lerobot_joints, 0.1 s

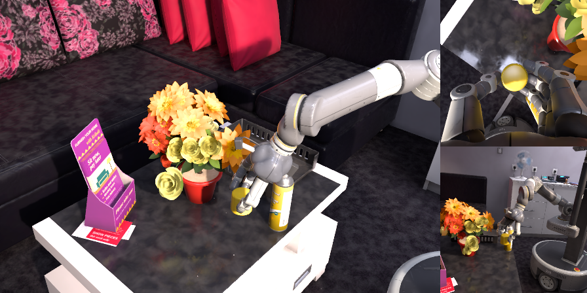R joints -43 58 76 81 127 -76 -24, 145 734 631, 9 42 -90, 98 -20 1, 49, tips 0 -36 176, 30 27 178, 0 37 178, -30 24 178. Torso joints 328. Camera -694 863 1325, 84 -6 -54, -5 -100 3
{"j1.pos": -43.3, "j2.pos": 58.5, "j3.pos": 76.2, "j4.pos": 81.1, "j5.pos": 126.9, "j6.pos": -76.2, "j7.pos": -23.7, "grip.pos": 32, "thumb_x.pos": 0.0, "thumb_y.pos": -35.8, "thumb_z.pos": 175.6, "index_x.pos": 30.3, "index_y.pos": 26.8, "index_z.pos": 177.8, "middle_x.pos": 0.0, "middle_y.pos": 36.8, "middle_z.pos": 177.9, "ring_x.pos": -30.3, "ring_y.pos": 24.3, "ring_z.pos": 177.5, "t1.pos": 327.6}

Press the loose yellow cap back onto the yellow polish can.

{"j1.pos": -39.0, "j2.pos": 57.2, "j3.pos": 81.1, "j4.pos": 80.5, "j5.pos": 132.1, "j6.pos": -79.5, "j7.pos": -32.8, "grip.pos": 23, "thumb_x.pos": 0.0, "thumb_y.pos": -25.1, "thumb_z.pos": 173.1, "index_x.pos": 30.3, "index_y.pos": 20.9, "index_z.pos": 176.2, "middle_x.pos": 0.0, "middle_y.pos": 28.4, "middle_z.pos": 176.9, "ring_x.pos": -30.3, "ring_y.pos": 20.6, "ring_z.pos": 176.6, "t1.pos": 327.5}
